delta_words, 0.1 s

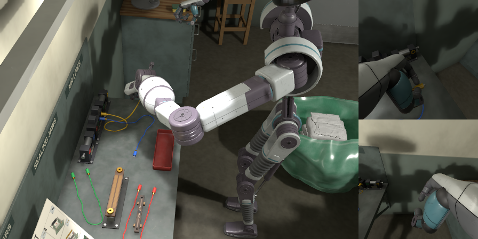R 90 1133 1991, -17 90 -41, -92 0 39, 11, tips 24 36 134, 26 81 135, 9 54 93. L -126 1342 1591, 33 88 34, 94 -26 -22, 1, tips 24 -41 135, 28 -69 135, 9 -56 78. Base. Camera 1464, 4 68 73, 100 -5 0

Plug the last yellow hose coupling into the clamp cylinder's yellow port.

R right 0 open 1t500500500i500500501m500500499 L left 17 down 4 away 10 tipnear 1 ccw 14 tipright 2 close 1t505469480i506526481m500500500 B500500500
